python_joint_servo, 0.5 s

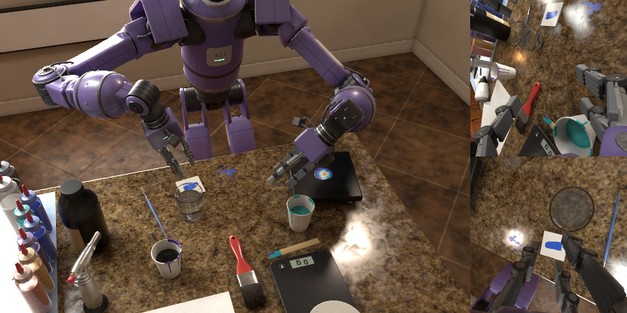R joints 60 79 -28 119 -82 87 47, 478 -199 144, 2 30 -95, 11 -95 -30, 32. L joints 64 44 -19 92 -89 86 -99, 608 45 141, 1 -70 -71, -61 56 -56, 94. Torso joints 481. Camera 1457 -260 1042, -72 16 -67, 24 97 -3
right.servo_j([1.048, 1.372, -0.481, 2.080, -1.425, 1.512, 0.816])
right.gripper.move(0.032)
left.servo_j([1.123, 0.773, -0.330, 1.602, -1.555, 1.507, -1.730])
left.gripper.move(0.094)
torso.move(0.481)

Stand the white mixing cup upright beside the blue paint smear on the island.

right.servo_j([0.945, 1.549, -0.494, 2.039, -1.508, 1.571, 0.530])
left.servo_j([1.156, 0.611, -0.377, 1.554, -1.671, 1.326, -1.367])
